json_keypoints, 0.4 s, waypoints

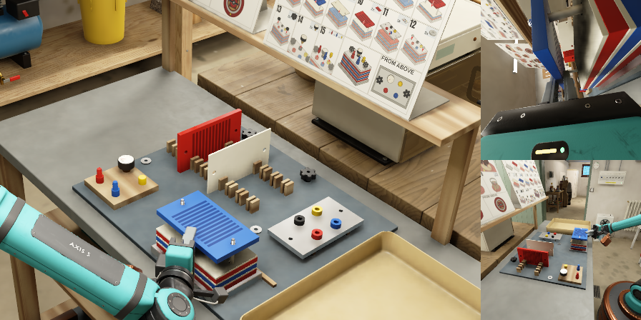R 501 -187 122, 80 59 0, 1 0 -100, 12. Base. Camera -331 -1087 1146, 60 56 -56, 71 -71 5
{"arm": {"points": [404.6, -258.8, 121.2, 501.0, -187.5, 137.5, 501.2, -187.5, 106.0]}, "base": [0.0, 0.0, 0.000]}

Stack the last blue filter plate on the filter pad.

{"arm": {"points": [405.0, -258.2, 113.9, 501.4, -186.9, 124.7, 501.5, -186.9, 104.7]}, "base": [0.0, 0.1, 0.000]}
